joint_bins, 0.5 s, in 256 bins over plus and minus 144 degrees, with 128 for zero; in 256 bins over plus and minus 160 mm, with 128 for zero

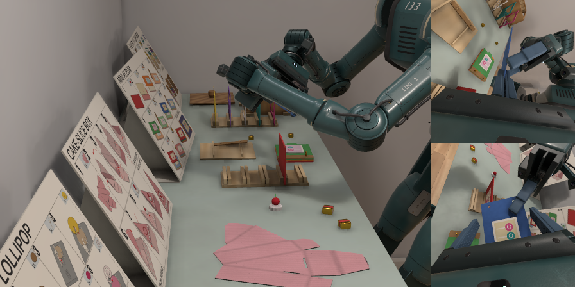R joints 35 28 -39 122 -123 70 -56, 435 1 176, 34 73 -59, 75 16 64, 110. L joints 50 21 -36 79 -74 96 -9, 459 29 186, -39 -80 -46, -62 -14 77, 1. Torso joints 386. Base. Camera 644 1780 597, -3 -96 -29, -100 3 -2

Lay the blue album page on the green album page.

128 128 128 128 128 128 128 209 128 128 128 128 128 128 128 0 128 128 128 128
